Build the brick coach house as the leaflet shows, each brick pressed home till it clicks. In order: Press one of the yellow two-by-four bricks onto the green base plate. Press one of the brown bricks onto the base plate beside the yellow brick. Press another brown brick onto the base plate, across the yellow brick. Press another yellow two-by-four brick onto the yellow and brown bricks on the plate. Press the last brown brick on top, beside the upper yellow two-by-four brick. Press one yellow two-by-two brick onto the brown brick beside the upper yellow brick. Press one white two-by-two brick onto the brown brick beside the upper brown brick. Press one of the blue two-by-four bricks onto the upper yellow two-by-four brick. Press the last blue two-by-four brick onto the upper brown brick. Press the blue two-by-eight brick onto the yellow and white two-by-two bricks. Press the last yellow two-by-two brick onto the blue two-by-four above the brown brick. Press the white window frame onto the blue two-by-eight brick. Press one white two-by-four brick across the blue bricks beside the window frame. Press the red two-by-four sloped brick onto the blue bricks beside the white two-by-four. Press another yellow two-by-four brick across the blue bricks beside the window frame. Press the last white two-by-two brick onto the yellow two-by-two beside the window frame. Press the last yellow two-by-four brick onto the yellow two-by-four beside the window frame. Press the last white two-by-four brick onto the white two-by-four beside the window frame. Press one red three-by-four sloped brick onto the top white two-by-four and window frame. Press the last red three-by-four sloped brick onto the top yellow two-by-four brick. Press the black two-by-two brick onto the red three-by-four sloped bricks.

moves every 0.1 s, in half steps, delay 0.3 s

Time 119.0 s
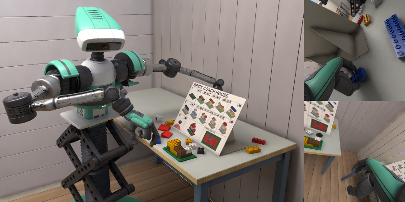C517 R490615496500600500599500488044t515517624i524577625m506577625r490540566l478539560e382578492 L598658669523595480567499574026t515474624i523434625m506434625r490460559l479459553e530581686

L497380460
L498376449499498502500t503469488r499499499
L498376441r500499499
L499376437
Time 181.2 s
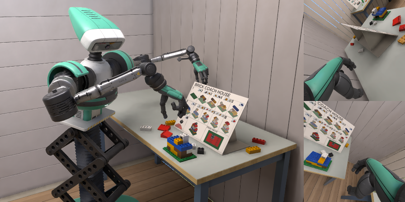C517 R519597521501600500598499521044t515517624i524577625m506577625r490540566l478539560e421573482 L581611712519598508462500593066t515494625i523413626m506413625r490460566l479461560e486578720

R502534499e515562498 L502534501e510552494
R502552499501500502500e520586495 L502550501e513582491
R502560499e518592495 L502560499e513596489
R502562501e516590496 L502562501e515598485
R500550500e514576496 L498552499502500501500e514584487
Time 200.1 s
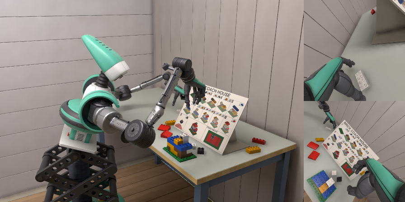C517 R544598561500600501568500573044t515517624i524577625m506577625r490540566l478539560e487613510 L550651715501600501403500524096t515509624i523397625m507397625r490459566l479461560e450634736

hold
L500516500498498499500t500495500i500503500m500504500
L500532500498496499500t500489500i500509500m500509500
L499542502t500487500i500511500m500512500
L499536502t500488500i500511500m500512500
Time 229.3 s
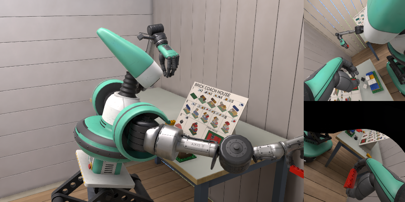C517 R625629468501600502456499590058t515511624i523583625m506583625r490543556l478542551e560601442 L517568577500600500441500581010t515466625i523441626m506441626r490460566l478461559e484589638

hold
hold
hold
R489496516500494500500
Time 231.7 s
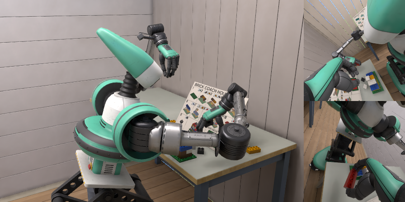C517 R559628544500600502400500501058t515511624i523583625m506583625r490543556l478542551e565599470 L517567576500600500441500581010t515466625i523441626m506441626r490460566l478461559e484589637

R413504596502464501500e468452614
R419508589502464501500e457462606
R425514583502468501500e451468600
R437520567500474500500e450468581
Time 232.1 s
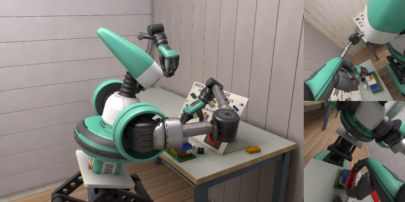C517 R543628561499600501402499478058t515511624i523583625m506583625r490543556l478542551e562596487 L517568576500600500441500581010t515466625i523441626m506441626r490460566l478461559e485589637

R454526551501480498500e457480563
R473524530502488499500e475498537
R486522513502494501500e489506516
R497512503
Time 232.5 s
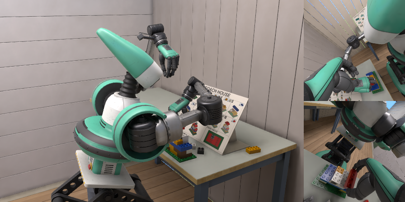C517 R529631577499600500409499458058t515511624i523583625m506583625r490543556l478542551e553588507 L517568576500600500441500581010t515466625i523441626m506441626r490460566l478461559e485589637

hold
hold
hold
hold
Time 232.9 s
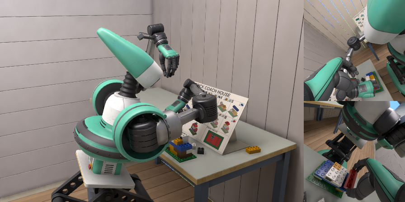C517 R526635580499600501411499454058t515511624i523583625m506583625r490543556l478542551e549588512 L517567576500600500441500581010t515466625i523441626m506441626r490460566l478461559e485589637

R496510499
R492520498502498501500
R495526496
R499524498
R501524496
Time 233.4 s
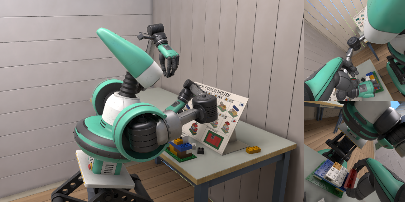C517 R526636580499600501411499454058t515511624i523583625m506583625r490543556l478542551e549588512 L517567576500600500441500581010t515466625i523441626m506441626r490460566l478461559e484589637

R501522496
R501514496
R501508498
R500506500
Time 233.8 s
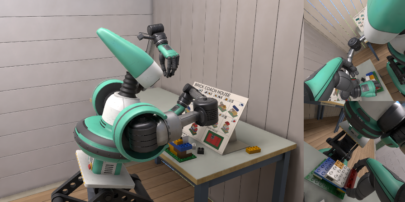C517 R526641579498600502411499454058t515511624i523583625m506583625r490543556l478542551e550591512 L517567576500600500441500581010t515466625i523441626m506441626r490460566l478461559e485589637

R500506500
hold
hold
hold
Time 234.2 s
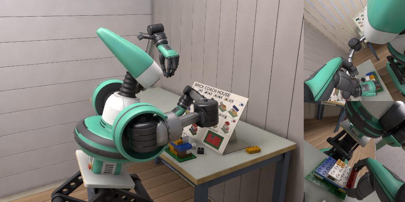C517 R526643579498600502411499454058t515511624i523583625m506583625r490543556l478542551e551592511 L517567576500600500441500581010t515466625i523441626m506441626r490460566l478461559e485589637

hold
hold
R500502500
R500498500
R500496500
R502496501
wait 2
R501502498
R501506498
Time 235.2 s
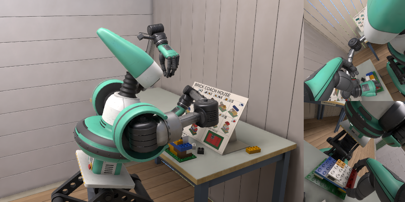C517 R526642579498600502411499454058t515511624i523583625m506583625r490543556l478542551e551592511 L517567576500600500441500581010t515466625i523441626m506441626r490460566l478461559e485589637

R500508500
R500510500
R500512500
R500516500
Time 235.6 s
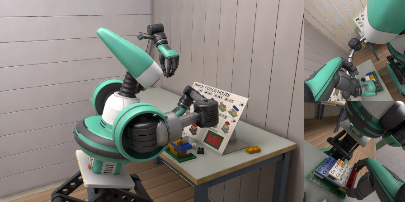C517 R526643579498600502411499454058t515511624i523583625m506583625r490543556l478542551e551593511 L517567576500600500441500581010t515466625i523441626m506441626r490460566l478461559e485589637

R500520500e500502500
R500524500i499485498m499487498
R500520500
hold
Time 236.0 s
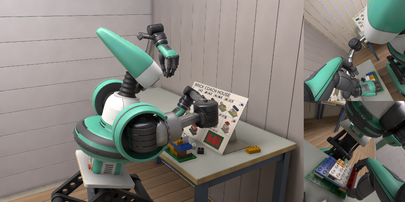C517 R526644579498600502411499454058t515510624i523583625m506583625r490543556l478542551e551593511 L517567576500600500441500581010t515466625i523441626m506441626r490460566l478461559e484589637

hold
R500506500t501524496i500489499m500490499
R500500500t500508500i500496500m500497500
R500500500t500499500i500501500m500501500
R500496500t500499500i500501500m500501500
R500482500t500499500i500502500m500502500
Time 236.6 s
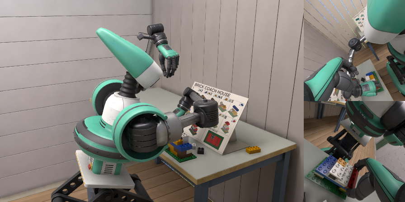C517 R526645579498600502411499454058t515510624i524583625m506583625r490543556l478542551e551593511 L517567576500600500441500581010t515466625i523441626m506441626r490460566l478461559e485589637

R500462500t500498500i500502500m500502500
R500440500t500494500i500505500m500505500r500499501l500499501
R500430500t500492500i500508500m500508500r500499502e497464497
R500440500t500494500i500506500m500505500r500498506l501498505
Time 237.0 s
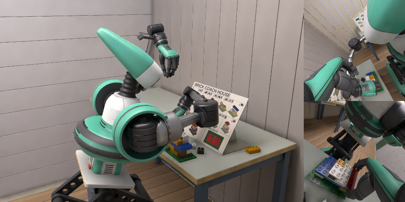C517 R526643579498600502411499454063t515507624i524585625m506585625r490543556l478542551e551593511 L517567576500600500441500581010t515466625i523441626m506441626r490460566l478461559e485589637

R500458500t500498500r500499504l501499503
R500480500500500500500r500499503l501499506
R500492500r500498503
Rr500498503l500499504
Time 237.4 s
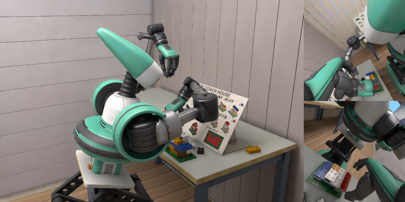C517 R526631579498600502411500454077t515500624i524593625m506592625r490541560l478540554e550587511 L517567576500600500441500581010t515466625i523441626m506441626r490460566l478461559e485589637

Rr500500502l500500502
Rr500500502l500500501
hold
Rr500500502
Rr500501501
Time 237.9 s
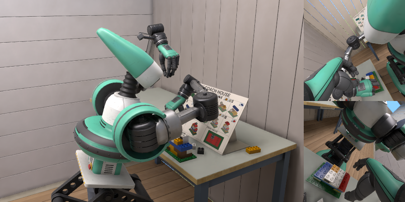C517 R526629579499600502411500454077t515501624i524593625m506592625r490539564l478539559e550586511 L517567576500600500441500581010t515466625i523441626m506441626r490460566l478461559e485589637

Rr500501501
R500494500
R500482500
R501462498
R501442496
R520434481e502456486
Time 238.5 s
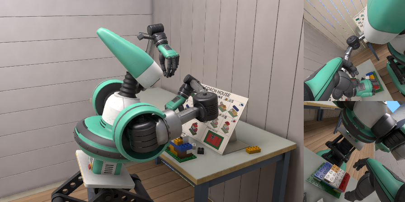C517 R526629579498600502411500454077t515501624i524593625m506592625r490540566l478539559e550586511 L517567576500600500441500581010t515466625i523441626m506441626r490460566l478461559e485589637

R551436458500498500500e513446462
R580444437e525454441
R594452425500496500500
R600462418e529478433
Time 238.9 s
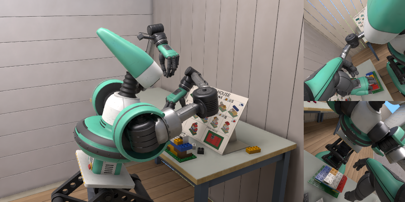C517 R529618576499600502412500453077t515501624i524593625m506592625r490540566l478539559e550581510 L517567576500600500441500581010t515466625i523441626m506441626r490460566l478461559e485589637

R601468416498496499500e515452432
R599478414496500499500e500434434
R598484411498506499500e497436439
R595506408498516499500e508472429
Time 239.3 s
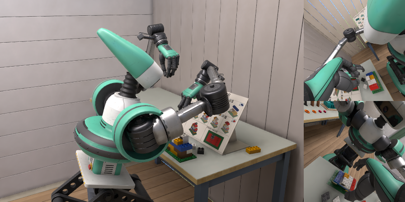C517 R547609561498600503413500451077t515501624i524593625m506592625r490540566l478539559e555574498 L517568576500600500441500581010t515466625i523441626m506441626r490460566l478461559e485589637

R593522408498526499500e517498424
R579548410498536499500e523518417
R561570416498546499500e521528410
R548576420498556499500e515528404
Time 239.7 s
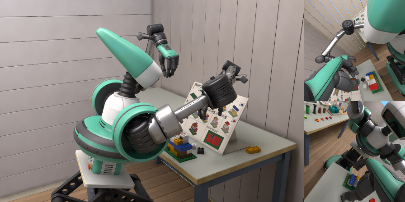C517 R566607544498600502410500457077t515501624i524593625m506592625r490540566l478539559e556564484 L517567576500600500441500581010t515466625i523441626m506441626r490460566l478461559e484589637

R540574424498564499500e507530400
R538556425500572500500e500526398
R538538425500576500500e489526393
R538514425500578500500e484532394
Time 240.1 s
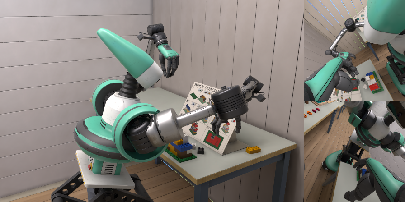C517 R578621527499600502401499490077t515501624i524593625m506592625r490540566l478539559e560568466 L517568576500600500441500581010t515466625i523441626m506441626r490460566l478461559e485589637

R540498426500578500500
R539482428500578500500
R539472430500578500500
R538466432500578500500e455504423
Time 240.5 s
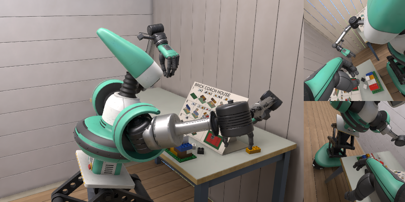C517 R586627512499600501409499541077t515501624i524593625m506592625r490540566l478539559e558574446 L517567576500600500441500581010t515466625i523441626m506441626r490460566l478461559e485589637

R540470432499578502500e453504431
R537484434499574502500e450510434
R536504438500570500500
R529526450500558500500
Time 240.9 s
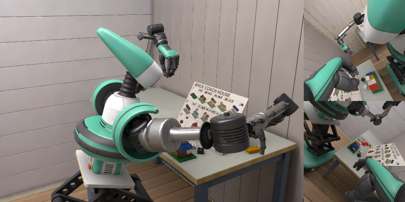C517 R594622498500600502443499582077t515501624i524593625m506592625r490540566l478539559e550577428 L517567576500600500441500581010t515466625i523441626m506441626r490460566l478461559e484589637

R521548464500540500500
R509550482498522499500
R504540493
R501522498
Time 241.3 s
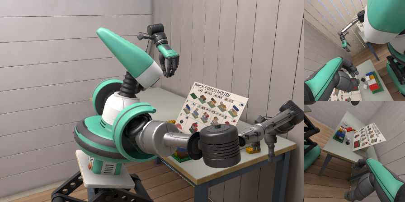C517 R600624487499600502485498599077t515501624i524593625m506592625r490540566l478539559e541580416 L517567576500600500441500581010t515466625i523441626m506441626r490460566l478461559e484589637

R500508500500500500500
hold
hold
R498500499
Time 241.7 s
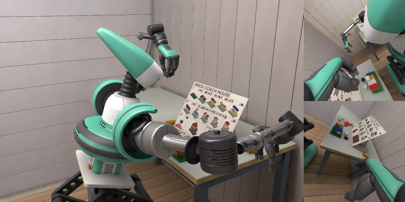C517 R601631485499600501491499600077t515501624i524593625m506592625r490540566l478539559e539584414 L517567576500600500441500581010t515466625i523441626m506441626r490460566l478461559e484589637

L500502500500502500500t500502500i500498500m500498500
L501516498501510498500t500508500i500492500m500492500e488510507
L503532497501520498500t500513500i500487500m500487500e473514513
L505556497501532498500t500517500i500483500m500484500e460522518
L505574495501542496500t500518500i500482500m500483500e465538515
L509594496502550494500t500518500i500482500m500482500e474558509
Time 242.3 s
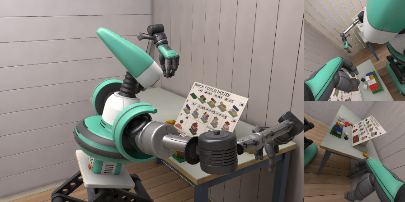C517 R601632485499600501491499600077t515501624i524593625m506592625r490540566l478539559e539584413 L517568576501600500443500582015t515468625i523438626m506438626r490460566l478461559e484589638

L511606497502556494500t500518500i500483500m500482500e482570503
L514612502502556494500t500518500i500483500m500482500
L515614506500556494500t500515499i500486499m500485499
L518616511500554494500
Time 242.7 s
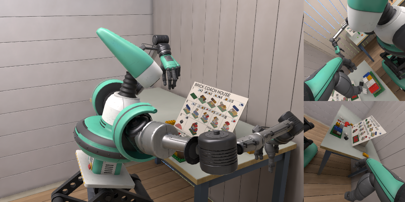C517 R601631485499600501491499600077t515501624i524593625m506592625r490540566l478539559e539584413 L519582575504600501467500594057t515489625i523417626m506417626r490460566l478461559e477597641

L519614514500554494500
L520610516500556494500m500499500e491550489
L518604518498560493500e491528493
L512588516498568493500e501508498
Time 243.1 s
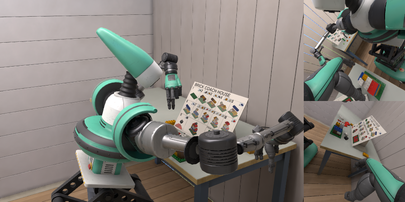C517 R601632485499600501491499600077t515501624i524593625m506592625r490540566l478539559e539584413 L522606576508600499505500600096t515508624i524398625m507398625r490460566l478461559e474611640

L508568515498572493500e512488501
L503542513496572493500e520474504
L497524510495566495500e522464504
L494512507497556497500e520464504
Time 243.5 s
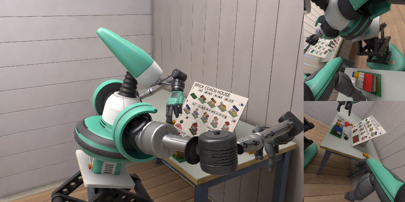C517 R601632485499600501491499600077t515501624i524593625m506592625r490540566l478539559e539584413 L526626579511599494545501589096t515509624i524397625m507397625r490460566l478461559e472618638

L495510505497544497500e516466502
L497512503499530498500e510478501
L499512504498518499500e504486501
L499506502
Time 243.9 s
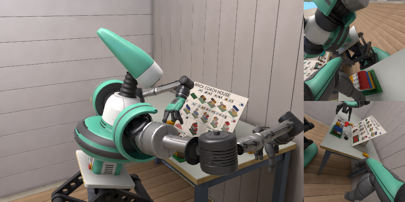C517 R601632485499600501491499600077t515501624i524593625m506592625r490540566l478539559e539584413 L525633580510599487580500561096t515509624i524397625m507397625r490460566l478461559e476612639

L498502499500502500500
hold
hold
hold
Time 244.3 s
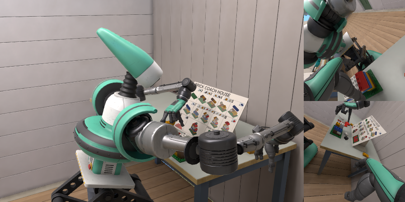C517 R601631485499600501491499600077t515501624i524593625m506592625r490540566l478539559e539584413 L525635581508598484588500548096t515509624i524397625m507397625r490460566l478461559e477609639

L505510491500502500500t500493500i500507500m500506500e507496498
L509522484502504499500t500488500i500512500m500512500e513492497
L508536486t500488500i500512500m500512500e509498496
L504542493t500489500i500511500m500512500e501508498
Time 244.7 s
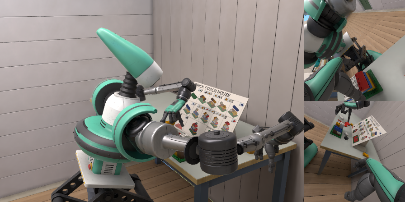C517 R601632485499600501491499600077t515501624i524593625m506592625r490540566l478539559e539584413 L525635581508598485588500548096t515509624i524397625m507397625r490460566l478461559e478609639

L501534498t500487500i500512500m500512500
L498524501t500488500i500511500m500512500
Lt501500500i501500500m500505500
Lt501492500i500503500
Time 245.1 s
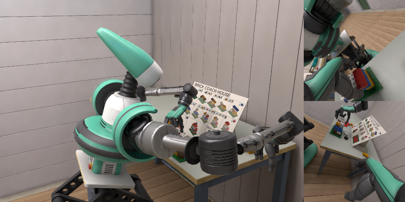C517 R601631485499600501491499600077t515501624i524593625m506592625r490540566l478539559e539584413 L526643578509599486589499546067t515494624i523413625m506412625r490460566l478461559e479609639

Lt502474497i499511499m500510498r500500498l500500498
Lt503459491i498520498m499517496r500500497l501500497
L500500500t504456489i498522497m499520495
Lt504456487i498524496m499522494r500500497l501499497
Lr500500497
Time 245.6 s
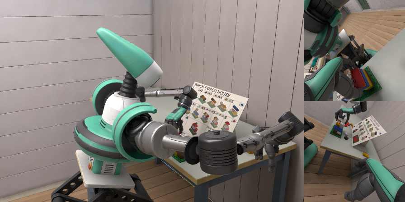C517 R601632485499600501491499600077t515501624i524593625m506592625r490540566l478539559e539584413 L526644579509599486589499546059t515491624i524417625m507417625r490460566l478461559e478610639

Lt504458489i498523497m500521495l500500498
Lt504462491i499521497m500519496r500500497l500500498
Lt503466492i499518497m500517496l500500498
Lt502471494i499516498m499515497r500499497l500499498
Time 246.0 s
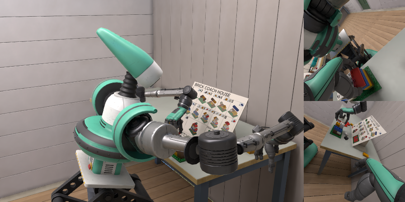C517 R601632485499600501491499600077t515501624i524593625m506592625r490540566l478539559e539584413 L526644579509599486589499546057t515489624i523417625m506417625r490460561l479460555e478610639

Lt502474496i499514499m499513498l500499498
Lt502476497i499513499m500512498
Lr499499499l500499499
Lr499499499l500499499
L500498500t502471495i499516498m499514497
L500496500t503465492i498519497m499517496r500499499
Lt503461490i498521497m499519495
L501496498499500502500r500499499
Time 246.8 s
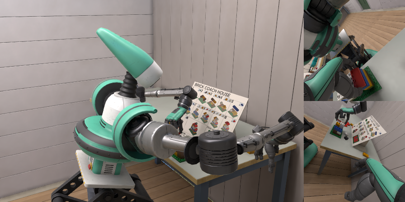C517 R601632485499600501491499600077t515501624i524593625m506592625r490540566l478539559e539584413 L526644579509599486589499546058t515490625i524417625m507417625r490458557l478458551e478610639

L499498498t503462491
L499500498t503463491i499520497
L498504499t503466492i499518497m500517496
L500506500t502469494i499517498m500515497
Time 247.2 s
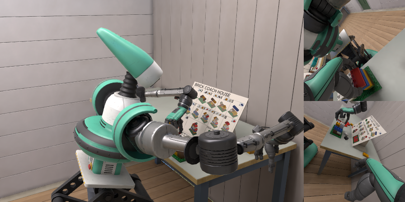C517 R601632485499600501491499600077t515501624i524593625m506592625r490540566l478539559e539584413 L526644578508599486589499546058t515489624i523417625m506417625r490457556l478458551e479610639

Lt502471495i499516498m500514497
Lt502473495i499515498m500513497
Lt502474496i499514499
Lm499512498
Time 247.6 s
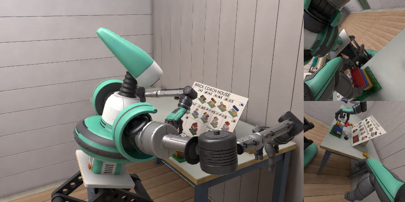C517 R601631485499600501491499600077t515501624i524593625m506592625r490540566l478539559e539584413 L526645578508599486589499546058t515490624i524417625m507417625r490457556l478458551e479610639

Lt502473496m499513498
Lt502470495i498516498m499514497
Lt502468494i498517498m500515497
Lt503467494i498518498m500516497
Lt503466493m500516496
L500506500
L500510500i499518498
L500514500
L500518500
L500522500
L500524500
L500522500
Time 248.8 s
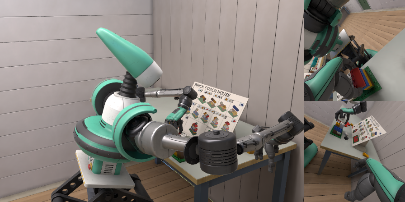C517 R601631485499600501491499600077t515501624i524593625m506592625r490540566l478539559e539584413 L526645578508599485589499546058t514490624i523417625m507417625r490457556l478458551e479610639

Lt503467494i499517498m499515498
hold
hold
hold
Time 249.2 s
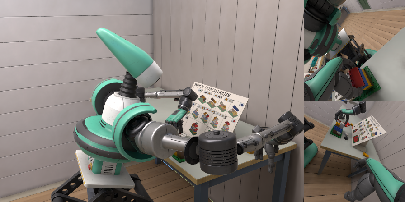C517 R601632485499600501491499600077t515501624i524593625m506592625r490540566l478539559e539584414 L526647578508599485589499546058t514490624i523417625m507417624r490457556l478458551e478611639

L500500500
L500496500t503468494i499516498
L501496498
hold
L499498498501500502500
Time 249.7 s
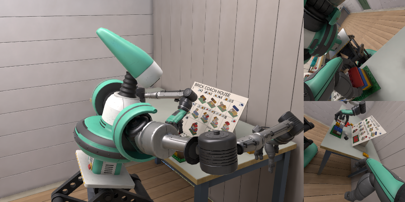C517 R601632485499600501491499600077t515501624i524593625m506592625r490540566l478539559e539584413 L526647578508599485589500546058t514490624i524417625m506417625r490457556l478458551e478611638

L499500498
L500504500500500500500
L500506500t503469494m500514497
hold
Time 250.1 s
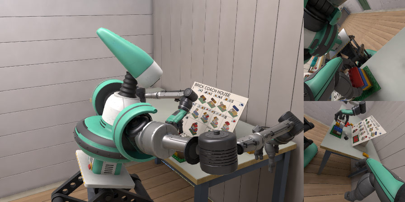C517 R601631485499600501491499600077t515501624i524593625m506592625r490540566l478539559e539584413 L526647578507599486589501546058t515490624i524417625m506417625r490457556l478458551e479611638

hold
hold
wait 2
L500500500
L500496500
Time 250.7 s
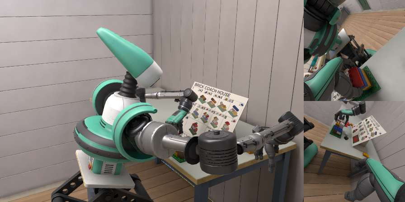C517 R601632485499600501491499600077t515501624i524593625m506592625r490540566l478539559e539584413 L526648578507599486589500546058t515490624i524417625m507417625r490457556l478458551e479611638

hold
L499498498500498500500
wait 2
L500502500
L500506500
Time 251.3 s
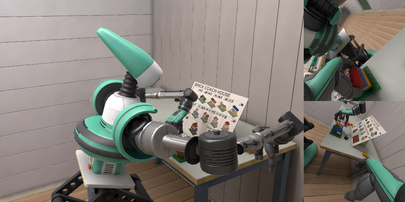C517 R601631485499600501491499600077t515501624i524593625m506592625r490540566l478539559e539584413 L526647577507599486588500547058t515490624i524417625m507417625r490457556l478458551e479611638

hold
hold
hold
hold
hold
